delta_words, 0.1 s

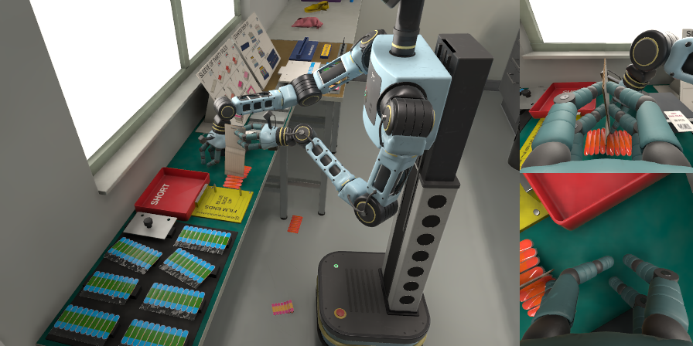R -202 855 1199, -27 95 -16, -72 -9 69, 12, tips 18 2 126, 19 30 131, -19 11 131, -19 -79 125. L -88 694 1123, -94 16 30, 31 0 95, 0, tips 19 5 129, 19 -6 130, -19 -3 130, -19 8 130. Base. Camera 1675, -2 60 80, 100 3 0

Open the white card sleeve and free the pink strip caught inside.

R left 1 down 7 tipaway 1 tipleft 2 close 1t500500500i500500500m500500500r500505503 L left 1 tipaway 0t500476484i500540464m500536468r500461467 B500500500
